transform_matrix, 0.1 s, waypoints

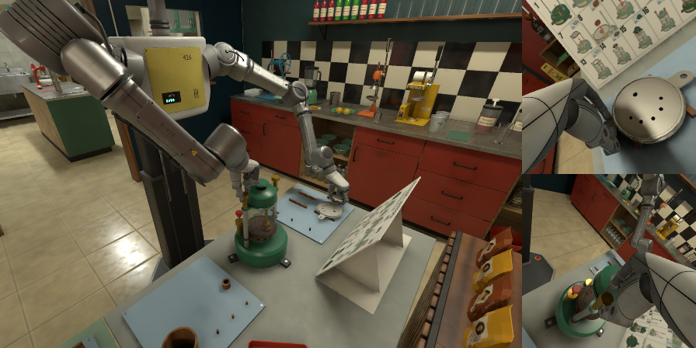R 523 -74 285, 1 1 -100, -33 94 0, 11, tips 15 31 134, 17 69 136, 7 49 68, -11 47 60. L 610 432 24, 1 1 -100, -100 0 -1, 7, tips 17 -35 122, 18 -66 124, 7 -49 68, -11 -47 60. Base. Camera 980 -506 700, -59 65 -48, 74 67 0
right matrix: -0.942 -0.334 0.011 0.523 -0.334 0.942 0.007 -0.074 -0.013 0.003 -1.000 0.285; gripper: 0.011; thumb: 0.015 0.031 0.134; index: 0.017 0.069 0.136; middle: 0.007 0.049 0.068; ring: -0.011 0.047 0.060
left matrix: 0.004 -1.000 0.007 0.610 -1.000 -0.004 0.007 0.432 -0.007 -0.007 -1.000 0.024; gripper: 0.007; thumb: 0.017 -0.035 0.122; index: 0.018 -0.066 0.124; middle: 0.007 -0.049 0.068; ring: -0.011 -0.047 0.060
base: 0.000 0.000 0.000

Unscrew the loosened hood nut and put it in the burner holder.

right matrix: -0.694 -0.720 0.005 0.524 -0.720 0.694 0.011 -0.072 -0.012 0.004 -1.000 0.285; gripper: 0.000; thumb: 0.017 0.053 0.126; index: 0.020 0.046 0.127
left matrix: 0.003 -1.000 0.006 0.610 -1.000 -0.003 0.013 0.433 -0.013 -0.006 -1.000 0.024; gripper: 0.000; thumb: 0.017 -0.044 0.119; index: 0.019 -0.060 0.121; ring: -0.011 -0.047 0.061
base: 0.001 -0.001 -0.001
